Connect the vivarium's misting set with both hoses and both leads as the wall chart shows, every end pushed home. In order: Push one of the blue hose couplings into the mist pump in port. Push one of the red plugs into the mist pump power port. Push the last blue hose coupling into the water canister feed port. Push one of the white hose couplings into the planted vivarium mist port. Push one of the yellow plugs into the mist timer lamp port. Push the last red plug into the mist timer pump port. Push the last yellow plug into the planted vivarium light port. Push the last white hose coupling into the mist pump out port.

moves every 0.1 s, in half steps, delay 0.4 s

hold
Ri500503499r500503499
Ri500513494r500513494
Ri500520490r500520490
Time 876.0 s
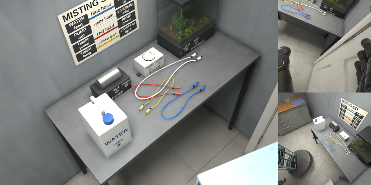C551 R670682400453560565561469573152t500408676i530590678m500590678r470590678e663533333

Ri500528482r500528482
Ri500522485r500522485
Ri500515489r500515489
Ri500508494r500508494
hold
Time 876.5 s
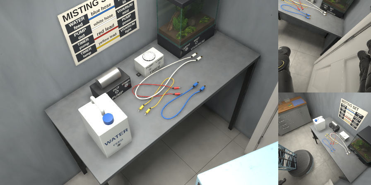C551 R669682400453560564561469573152t500408676i530605672m500590678r470605672e663533333

hold
R489492506498500498500t500504500m500497500
R474480520496502497500t500507500m500493500
R453482535488506488500t500510500m500490500
R438494544476512476500t500511500m500489500
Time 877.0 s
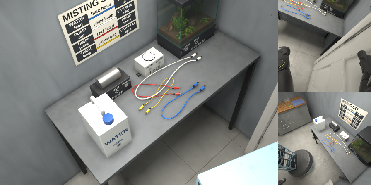C551 R669682400453560564561469573152t500407676i530624658m500590678r470624658e663533333

R429506547469516470500t500510499m500490499
R432510543469514470500t500508499m500490499
R434514539472512473500t500506499m500490499
R439516536474512475500t500506500m500489500e433478521
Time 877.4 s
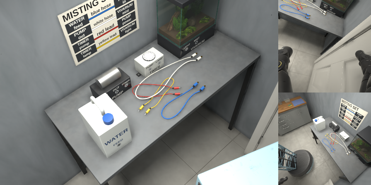C551 R664680403457565563561470573146t500414676i530623658m500583679r470623658e656528335

R451512526481510480500t500507500m500489500
R469506517488506486500t500508500m500488500
R476506512491502492500t500508500m500488500
R477508514491502492500t500509500m500488500
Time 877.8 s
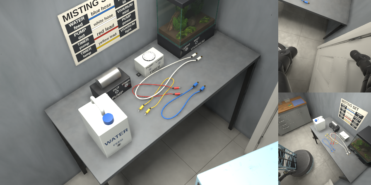C551 R650682412478584550563473573122t500425676i530623658m500570678r470623658e636519341

R475510514491504492500t500509500m500488498
R473508514491504492500t500509500m500488492
R476508512491504492500t500509500m500488487
R475508514491504492500t500509500m500489485e465500528
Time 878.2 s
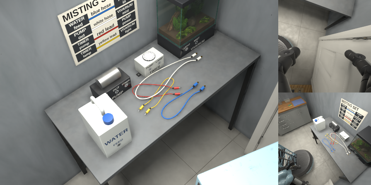C551 R642685416489590541564474572101t500432676i530623658m500556678r470623658e628517344

R475508514491502492500t500509500m500490490e458502531
R473508516493502493500t500510497m500490495e454502533
R467510517495502495500t500511491m500490498e453506535
R465512516494502497500t500512487m500494499e451508536
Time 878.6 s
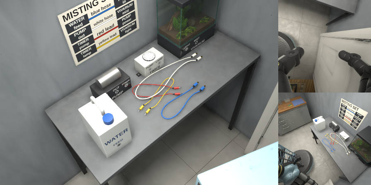C551 R637687419496593536565476572076t500441676i530623658m500540671r470623658e622517349

R465514516492502497500t500511484m500495499e445508537
R465514516493504495500t500510489m500498500
R462514518495504495500t500509494
R441520526496502497500t500507498
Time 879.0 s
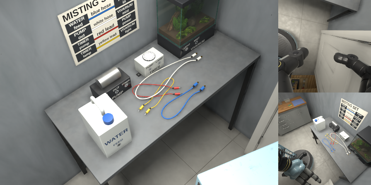C551 R631689422500595531565476572052t500453673i530623658m500528661r470623658e613517356

R416532538496502501500t500506500
R399540545495502503500t500505501
R393542544495502503500t500503500i500501499m500498499r500501499
R394540541497502504500t500500501m500499500
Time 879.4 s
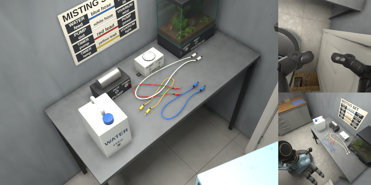C551 R622692426504597526566478572033t500468657i530623658m500524660r470623658e597521366

R392542538497502504500t500499500
R392544538497502504500t500501500i500502498m500501500r500502498
R390544538497502504500t500502500
R391542534497502504500i500503497r500503497
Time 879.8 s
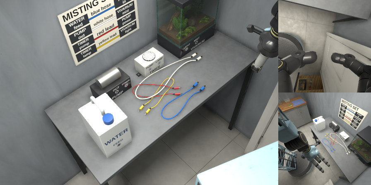C551 R600701435502597522568482571027t500473658i530623659m500523660r470623659e579528377

R391542532497502504500
R389544532497502504500
R389546530497504504500
R390546526497504504500
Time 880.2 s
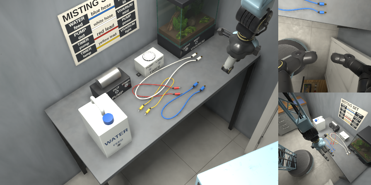C551 R576711443500598519570486570027t500473658i530622659m500524660r470622659e559539384

R390546524499502504500
R395546522503500509500
R401544520510500514500
R420536515511500516500
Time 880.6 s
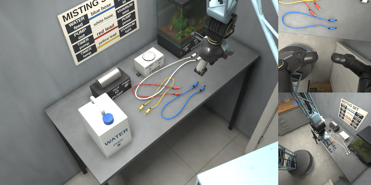C551 R555719448498599517572489569027t500474658i530622659m500524660r470622659e543548386

R450522510510500512500
R466512506508500510500
R473510503508500510500
R477510504507500509500
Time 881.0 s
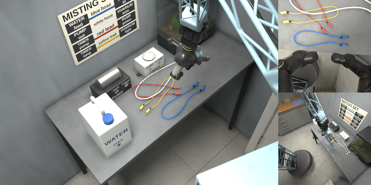C551 R532730453493598518573492568026t500474658i530622659m500524660r470622659e534558389

R477508506507500509500
R473510505507500509500
R472510507507500509500e581534536
R462518506508500512500e574548539
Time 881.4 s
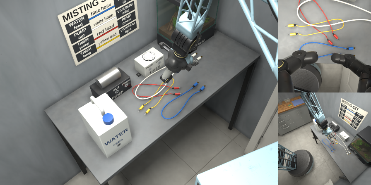C551 R521734454486596525574493567026t500474658i530622659m500524660r470622659e554561401

R442528506513500517500e579570546
R432534509517500519500e569584546
R424538507521500522500e545592542
R412542503522502524500e521602540
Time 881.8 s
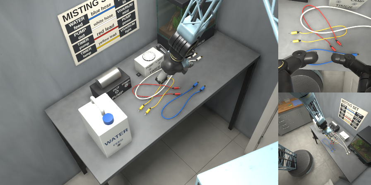C551 R516736455482594528574494567026t500474658i530622659m500524660r470622659e567565407

R402550501524502526500e492606535
R398556501524500528500e457604525
R394562494522500526500e430606516
R396568490515500517500e420598506
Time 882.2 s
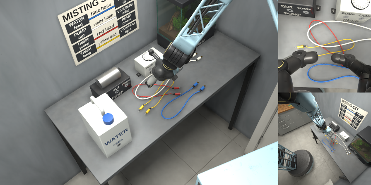C551 R502743457471588538575496566026t500474658i530622659m500524660r470622659e577581416

R409568488e425586499
R433562486e442570496
R460544487e462550496
R483524493e486530500
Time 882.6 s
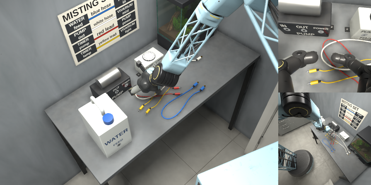C551 R480754457456574551576500565026t500474658i530622659m500524660r470622659e568602421

Re496506499
hold
hold
R492498486
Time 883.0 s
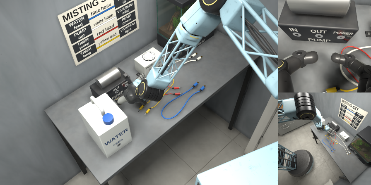C551 R465767455454571553576500565026t500474658i530622659m500524660r470622659e555617420

R486500473
R481500470
R480500476
R481500482
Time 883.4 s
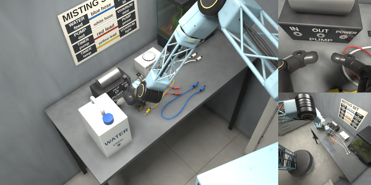C551 R464768455454571553576500565026t500474658i530622659m500524660r470622659e555618420

R482500487
R476500486
R472500483t500498500
R469500478t500496500
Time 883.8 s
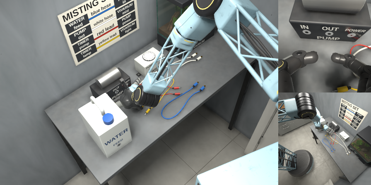C551 R460768449454571553576500566026t500474658i530622659m500524660r470622659e551618419

R468502476
R468502474t500494500
R468500472502502498500t500493501
R471500471t500492501
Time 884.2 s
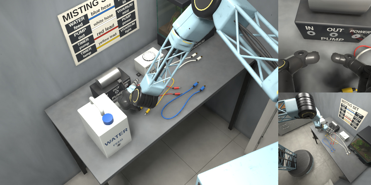C551 R458768448453571553575501566023t500478658i530622659m500524660r470622659e550619419

R473500471t500492501
Rt500491501
hold
Rt500492501
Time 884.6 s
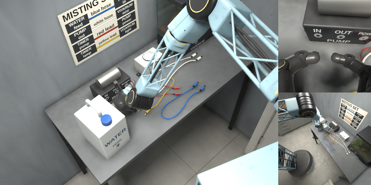C551 R453768446453571552575502566023t500478657i530622659m500524660r470622659e546619417

R494500487
hold
hold
R489500482t500495501
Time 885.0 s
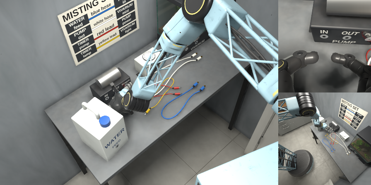C551 R450768444453571553576502565026t500475657i530622659m500524660r470622659e543619416

R483500479t500496501
R483500479
hold
Rt500497500
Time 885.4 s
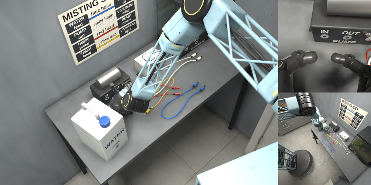C551 R450768443453571553576501565028t500473658i530622659m500524660r470622659e542619416

hold
R498500489502500498500t500498500
R517496495503508496500
R542490505505518497500
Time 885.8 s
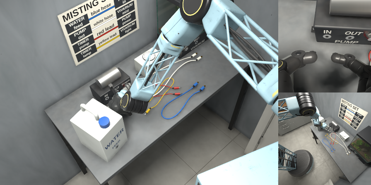C551 R449768442453571553576501565028t500472658i530622659m500524660r470622659e541620416

R572482518505532497500t500500499
R595480528505546497500t500503499
R604478530505554495500
R609480529503558494500
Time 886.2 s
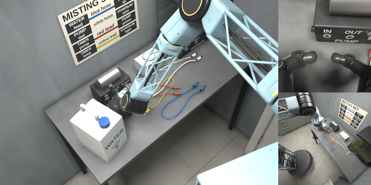C551 R450768442455571554577501563029t500472658i530622659m500524660r470622659e541619415

R611482527501558494500
R611482527501558492500t500501500
R609484527501558492500e523498508
R609486529501558492500
